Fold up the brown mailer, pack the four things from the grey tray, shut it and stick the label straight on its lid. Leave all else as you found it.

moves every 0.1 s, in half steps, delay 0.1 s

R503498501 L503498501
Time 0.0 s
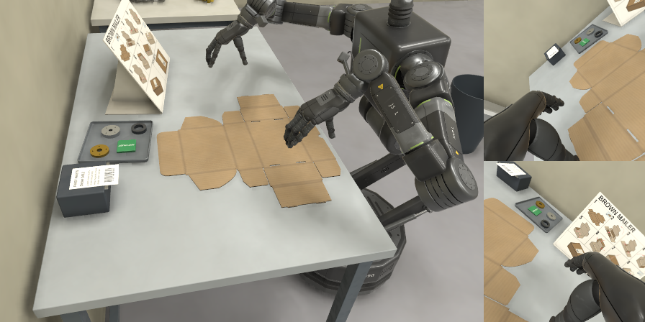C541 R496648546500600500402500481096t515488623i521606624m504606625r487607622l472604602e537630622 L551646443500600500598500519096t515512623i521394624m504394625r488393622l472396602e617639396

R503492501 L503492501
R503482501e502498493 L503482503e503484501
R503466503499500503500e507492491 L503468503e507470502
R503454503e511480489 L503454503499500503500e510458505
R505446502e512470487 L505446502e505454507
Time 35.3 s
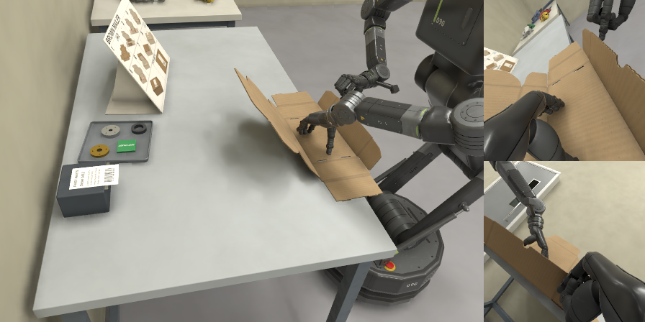C541 R596678539437559450453420463000t521544580i517548625m506543575r490540566l477538560e642631640 L570684491498600502545503411096t515510623i521396625m504396625r488396622l472398604e631614413

R496500500
hold
hold
R480502527496508495500
R462506551491516488500
R449502556490516485500 Lm502503501
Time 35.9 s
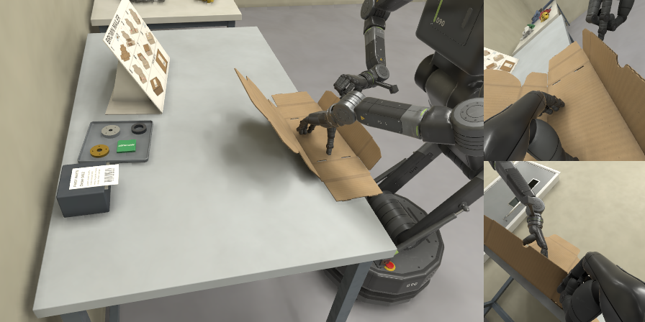C541 R594678540437559450452420465000t521544580i517548625m506543575r490540566l477538560e641630640 L570684491498600502545503411096t515510623i521396625m504396625r488396622l472398604e631614413

R446494538495512481500
R444482511500504478500 Lm502504501
R445474485506496476500
R450470466510490475500
R458470452511488474500e457488493
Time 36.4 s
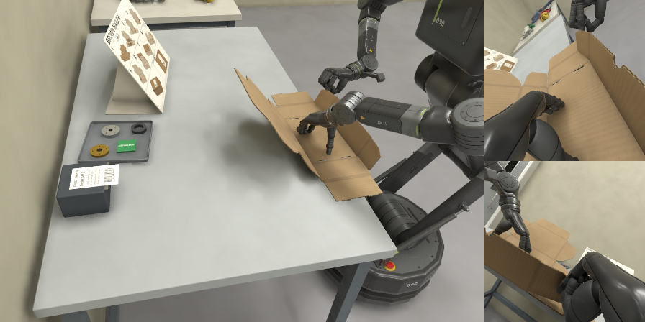C541 R582676547444568453437428471000t521544580i517546624m506543575r490540566l477538560e637623644 L570684491498600502545503411096t515511623i521396625m504396625r488396622l472398604e631614413

R471474443512488476500i500503501e451498485
R482478436513486478500e446504478
R496486435515484477500e444506472 Lt497494501
R507492435515484479500i499503501e442508467
R520500436516484481500e445510463
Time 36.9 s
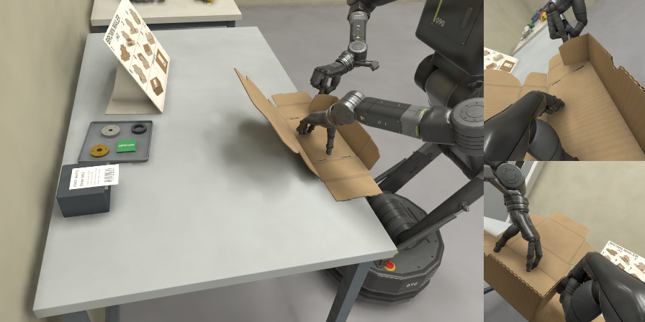C541 R576671534464582456428446456000t521544580i518547624m506543575r490540566l477538560e625623640 L570684491498600502545503411096t515511623i521396625m504396625r488396622l472398604e631614413

R528506446517486483500 Lm501504501
R521504466510490487500
R507502491502496495500
R483498528492508507500i500499500
R468496555485516517500
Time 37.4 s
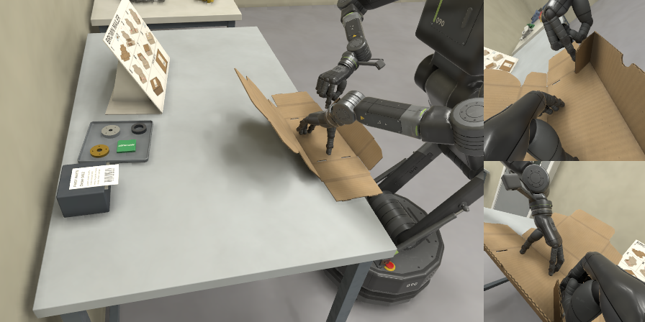C541 R581672524479590461428459445000t521544580i517550625m506543575r490540566l477538560e616624634 L570684491498600502545503411096t515510623i521396625m504396625r488396622l472398604e631614414

R467500569483520517500i500498499
R470502565485522510500e545486532
R465506554488526496500i500498500 Lm502505502
R457506543492528484500i500500501 Lm502505502
R448506533495528476500
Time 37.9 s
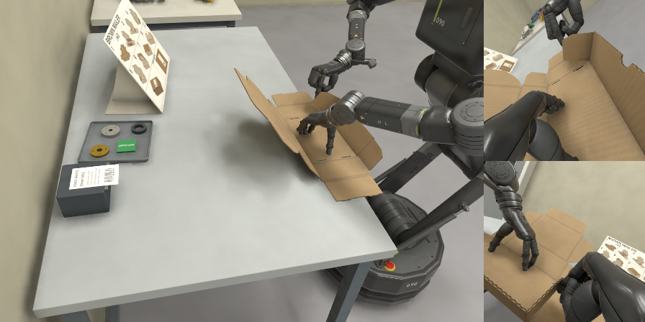C541 R573672538464582456424447463000t521544580i517548624m506543575r490540566l477538560e626621641 L570684491498600502545503411096t515510623i521396625m504396625r488396622l472398604e631614414

R443506529496526474500
R431512522495522472500i500499500
R418516515495520472500i500500501
R403522504494518474500i500499500
R393524496494516474500i500501500e440504461
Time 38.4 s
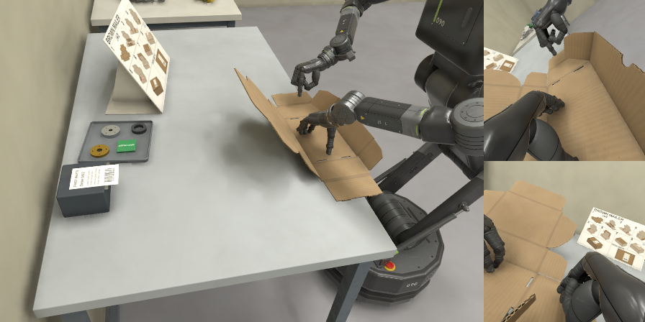C541 R556675545476588458407467485000t521544580i517547624m506543575r490540566l477538560e618620638 L570684491498600502545503411096t515510623i521396625m504396625r488396622l472398604e631614413

R392526493495514476500i500501500e435500454
R399522490494514479500e438500451
R426518475495510483500 Lm502506502
R459510462498506488500i500502501
R497496460
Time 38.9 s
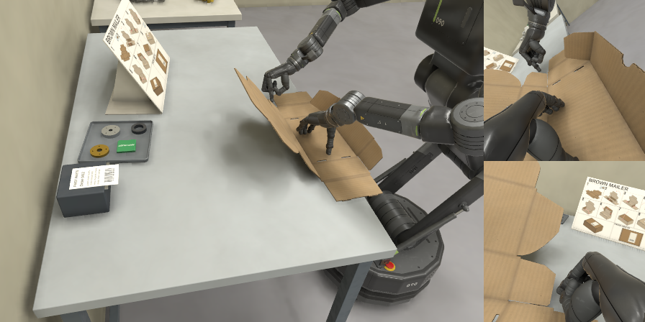C541 R534681543487589456402483496000t521544580i518546624m506543575r490540566l477538560e606621629 L570684491498600502545503411096t515510623i521396625m504396625r488396622l472398604e631614413

R526484466500500500500
R543472473499496503500i499501500
R551468482500492504500 Lm501505501
R552466484500492504500
R551470476500492504500 Lm501504501
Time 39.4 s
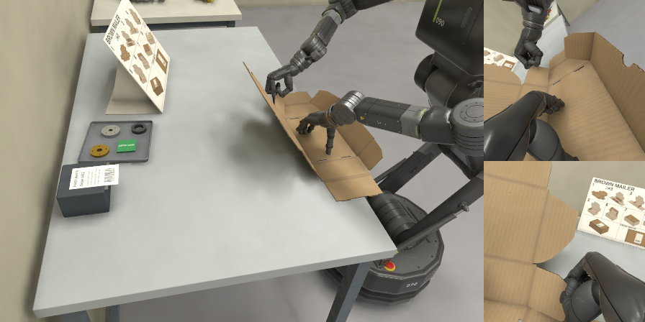C541 R540677535488589455401484494000t521544580i517547624m506543575r490540566l477538560e605622627 L570684491498600503545503411096t515510623i521396625m505397626r488396622l472398604e631614413

R546474463501492504500
R539480452502490506500i499502501e492508486
R530488445502490506500i499503501 Lm501504501
R522496440503490507500i499502500
R512506437503490507500 Lt498495500
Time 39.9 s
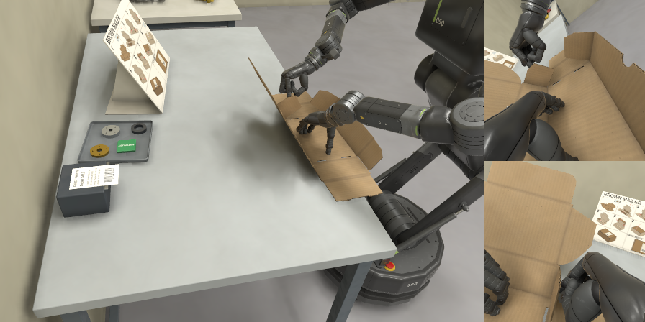C541 R550671527487589455403480487000t521544580i517549625m506543575r490540566l477538560e605623626 L570684491498600502545503411096t515510623i521396625m504396625r488396622l472398604e631614414

R503512441502490506500i500499500
R498510462501494504500i500499500
R498504488 Lt499495501m501505502
R497494531499504496500
R495488564498510494500i500498499e513468551
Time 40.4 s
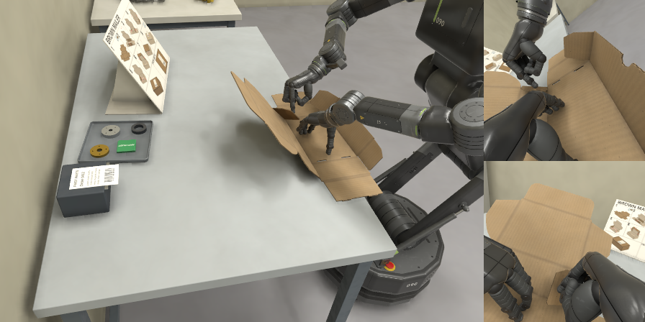C541 R552673516486589456405476481000t521544580i517548625m506543575r490540566l477538560e603629618 L570684491498600502545503411096t515510623i521396625m504395625r488396622l472398604e630613414

R493488582500512496500
R494492578505512502500i500498499
R505494567513510510500i500501501
R514496559519508521500
R524496557523506525500 Lm500504501
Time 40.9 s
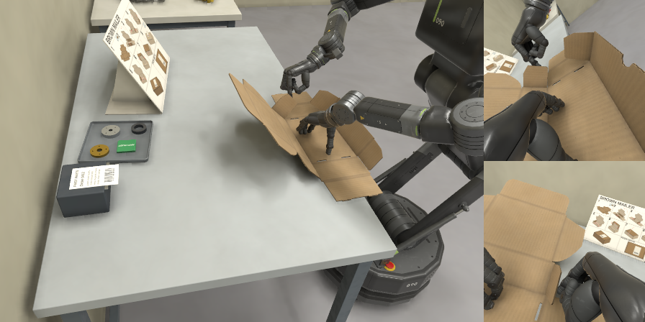C541 R551671533482590460404476488000t521544580i517546624m506543575r490540566l477538560e608622629 L570684491498600502545503411096t515511623i521396625m504397626r488396622l472398604e631614413

R530498555522506528500
R536502559519504531500
R542506559515502533500e547488538
R547508561513500534500e549484539 Lm501504501
R549510560511498534500e549482537
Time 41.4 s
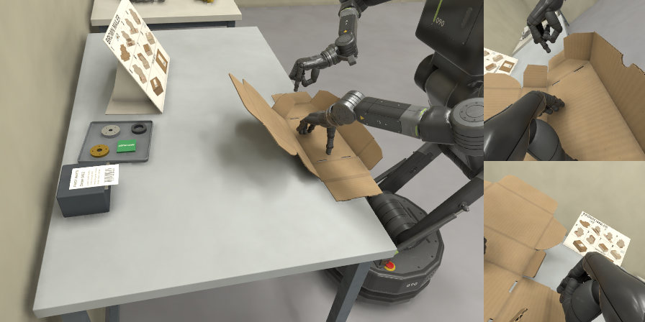C541 R558671549458588476412454487000t521544580i517548624m506543575r490540566l477538560e618620638 L570684491498600502545503411096t514510623i521396625m504396625r488396622l472398604e631614414

R550512562512498536500e545482534
R548512557509498535500 Lt500494501
R531508535506498521500
R512504515
R498500501501500502500
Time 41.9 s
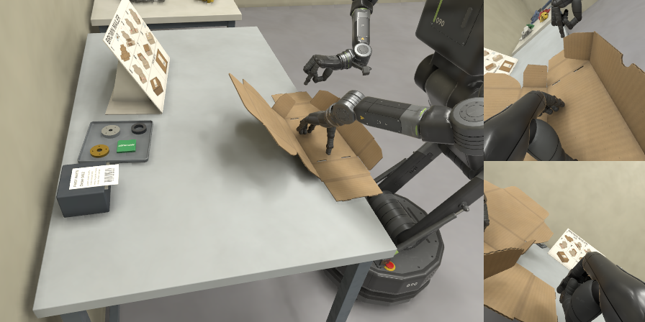C541 R569672563436575482428433481000t521544580i517548624m506543575r490540566l477538560e628616645 L570684491498600502545503411096t514510623i521396625m504396625r488396622l472398604e630614414

hold
hold
R499500498 Lt501495502m502505502
hold
hold
